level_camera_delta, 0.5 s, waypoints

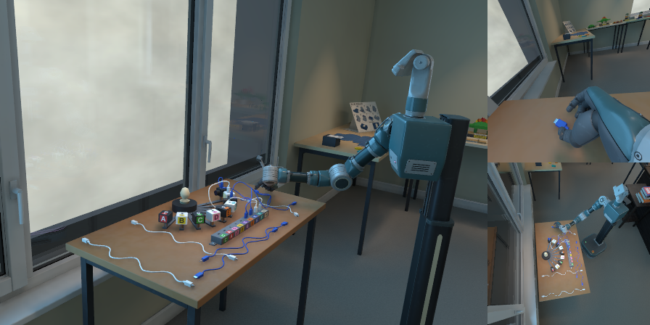R 130 678 2041, -49 69 53, 70 -3 71, 21, tips 15 22 124, 15 72 125, 7 44 74, -10 40 66, -22 39 59. Base. Camera 714, 2 26 96, 100 -7 0

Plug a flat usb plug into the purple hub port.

R488514500500529496501t500500500i500500500m500500500r500500500l500500500 B500500500
